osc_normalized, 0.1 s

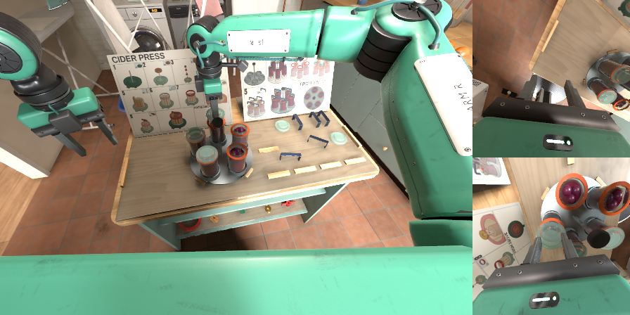R 606 63 172, 0 0 -100, -98 -18 0, 41. L 407 322 229, 0 0 -100, 50 -86 0, 57. Camera 129 1 540, 60 -1 -80, -2 -100 0

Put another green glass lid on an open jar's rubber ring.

[0.001, 0.002, -0.006, 0.000, 0.000, 0.000, 0.71, 0.000, 0.000, 0.000, 0.000, 0.000, 0.000, -0.04]
